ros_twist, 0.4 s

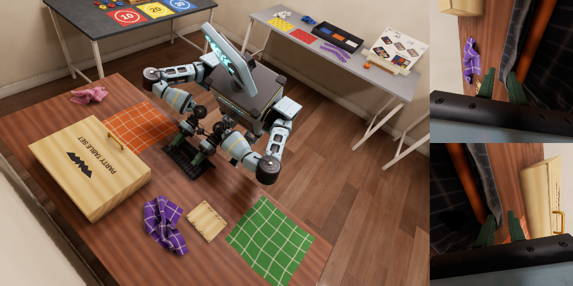R 492 -87 54, 80 0 -60, 59 -8 80, 24. L 505 65 54, 81 -1 -59, -59 9 -80, 24. Base. Camera 1048 412 1005, -58 -29 -76, -63 75 19

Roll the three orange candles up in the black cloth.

right_twist: {linear: {x: -0.038, y: 0.002, z: 0.026}, angular: {x: -0.01, y: 0.09, z: 0.00}}
right_gripper: {position: 0.024}
left_twist: {linear: {x: -0.042, y: 0.000, z: 0.028}, angular: {x: 0.00, y: 0.09, z: 0.00}}
left_gripper: {position: 0.024}
cmd_vel: {linear: {x: 0.000, y: 0.000}, angular: {z: 0.000}}
